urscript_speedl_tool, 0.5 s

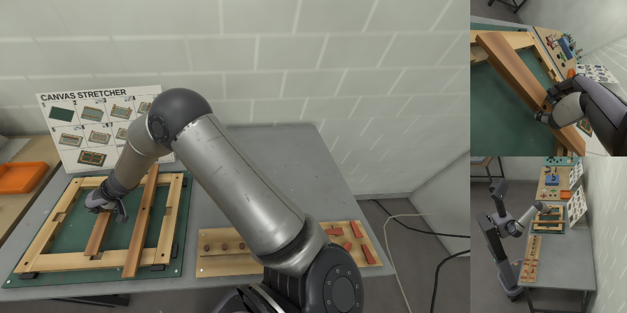R -395 536 257, -17 98 9, -98 -16 -12, 24, tips 12 20 104, 17 56 105, 3 56 105, -11 56 103. Base. Head -43 48. Camera 587, 0 74 67, 100 0 0

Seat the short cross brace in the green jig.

speedl(in_tool([0.007, -0.005, 0.022, -0.01, -0.03, 0.09]), a=5)
rq_move(229)
set_thumb([0.000, 0.000, 0.000])
set_index([0.000, 0.000, 0.000])
set_middle([0.000, 0.000, 0.000])
set_ring([0.000, 0.000, 0.000])
set_base([0.000, 0.000, 0.000])
set_head([0.00, 0.00])
